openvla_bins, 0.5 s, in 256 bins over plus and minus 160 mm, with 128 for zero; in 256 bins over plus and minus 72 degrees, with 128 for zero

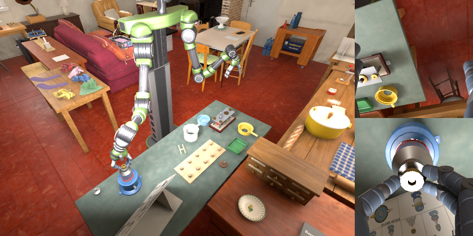R -308 274 1063, 3 74 67, 83 -39 39, 26, tips 0 -25 144, 12 19 146, -12 17 145. L 501 -393 1649, 3 75 66, 91 -29 28, 126, tips 0 75 145, 12 -74 147, -12 -74 147. Base. Camera 1875, -3 -75 -66

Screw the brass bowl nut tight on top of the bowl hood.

128 128 127 126 96 99 55 128 128 128 128 130 128 128 130 128 128 128 128 128 128 128 255 128 128 128 128 128 128 128 128 128 128 128 128
